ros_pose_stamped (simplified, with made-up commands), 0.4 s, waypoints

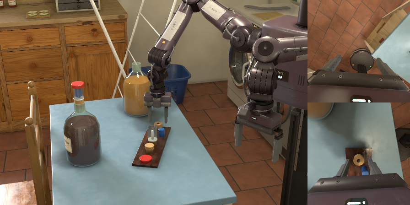R 257 -521 58, 0 0 -100, -64 77 0, 56. L 498 114 275, 0 0 -100, 0 -100 0, 110. Base. Camera 1452 694 919, -63 -65 -42, -71 70 -2
right_pose: {position: {x: 0.2573, y: -0.5215, z: 0.0581}, orientation: {x: -0.342, y: 0.940, z: 0.002, w: 0.001}}
right_gripper: {position: 0.0558}
left_pose: {position: {x: 0.4985, y: 0.1143, z: 0.2753}, orientation: {x: -1.000, y: 0.000, z: 0.001, w: 0.001}}
left_gripper: {position: 0.1100}
base: {forward: 0.0000, left: 0.0000, turn_left: 0.000}

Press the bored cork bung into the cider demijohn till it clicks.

right_pose: {position: {x: 0.2577, y: -0.5225, z: 0.0423}, orientation: {x: -0.343, y: 0.939, z: 0.001, w: 0.001}}
left_pose: {position: {x: 0.4988, y: 0.1138, z: 0.2753}, orientation: {x: -1.000, y: 0.000, z: 0.001, w: 0.001}}
